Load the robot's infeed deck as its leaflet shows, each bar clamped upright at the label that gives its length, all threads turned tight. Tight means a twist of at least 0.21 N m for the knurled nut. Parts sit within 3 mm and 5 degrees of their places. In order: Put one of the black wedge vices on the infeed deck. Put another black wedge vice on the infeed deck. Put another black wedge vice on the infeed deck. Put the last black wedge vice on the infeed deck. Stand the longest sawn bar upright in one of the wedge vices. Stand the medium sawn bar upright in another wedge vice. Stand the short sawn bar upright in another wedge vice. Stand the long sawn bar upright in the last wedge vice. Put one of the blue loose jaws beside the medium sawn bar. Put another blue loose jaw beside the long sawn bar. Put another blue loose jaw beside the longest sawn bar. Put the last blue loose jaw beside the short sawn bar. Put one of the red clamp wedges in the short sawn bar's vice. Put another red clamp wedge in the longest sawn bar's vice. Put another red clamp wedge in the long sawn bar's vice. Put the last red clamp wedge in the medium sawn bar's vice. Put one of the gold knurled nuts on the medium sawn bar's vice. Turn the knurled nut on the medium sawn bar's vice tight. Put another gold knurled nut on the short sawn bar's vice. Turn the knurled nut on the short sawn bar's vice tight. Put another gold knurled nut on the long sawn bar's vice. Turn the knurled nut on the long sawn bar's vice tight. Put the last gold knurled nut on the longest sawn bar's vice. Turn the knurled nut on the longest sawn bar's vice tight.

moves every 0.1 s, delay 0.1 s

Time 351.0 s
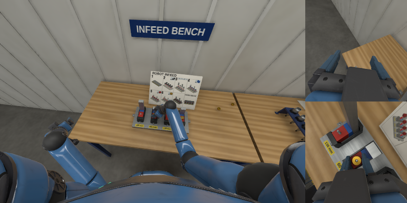C553 R500692366455587522544500590035e545648274 L367646321443560557568495573094e448652239

R500500500500509500500
R501500501500528499500
R501500501500541499500
R502500501500547500500
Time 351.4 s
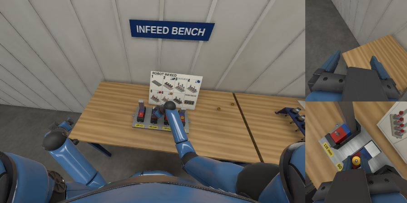C553 R500692367461587531562500578027e545648273 L367646321443560557568495573094e448652239

R502500500500547500500
R502500500500546500500
R502500500500547500500
R502500499500548501500
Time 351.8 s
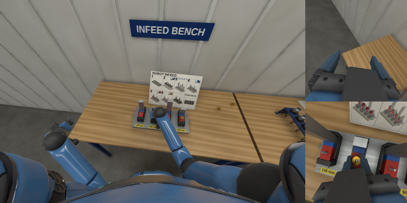C553 R501692367491587549598500519027e542650267 L367646321443560557568495573094e448652239

R502500499500550501500
R502500498499552500500
R501500498499553500500
R501501497500553500500
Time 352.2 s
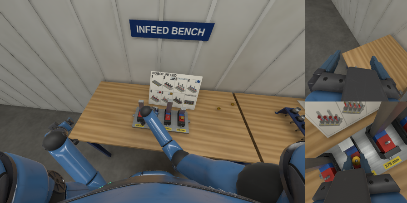C553 R502692367528587541583499445027e533646275 L367646321443560557568495573094e448652239

R501501497500553500500
R500501497500552500510
R499500497500543500508
R499500498500530501500
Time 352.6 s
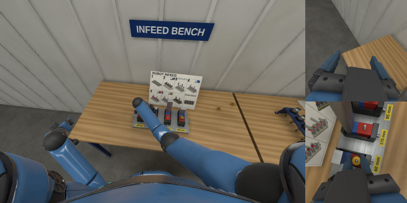C553 R503692366550586510520500402027e520633293 L367646321443560557568495573094e448652239

R499500499500507501500
R498500500500484501500
R499500501500465501500
R500500501500453500500
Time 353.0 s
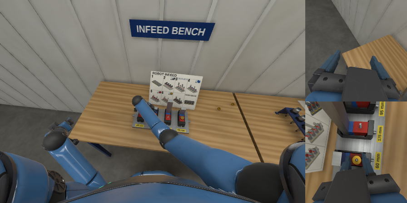C553 R503692366548587511522500402035e519630295 L367646321443560557568495573094e448652239

R500500501500448500500
R499500502500447500500
R499500503500447500500
R498500502501447500500
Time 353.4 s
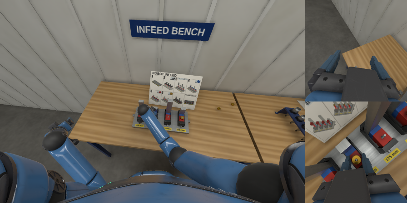C553 R502692367526587541584500446035e530644279 L367646321443560557568495573094e448652239

R497500501501449500500
R497500500500451500500
R498500500500452500500
R498500500501453500500
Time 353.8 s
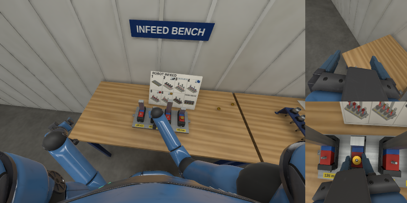C553 R501692367490587548598501520035e541649268 L367646321443560557568495573094e448652239

R498500499501453500500
R498500498500452500500
R498500499500454500465
R499500499500463500500
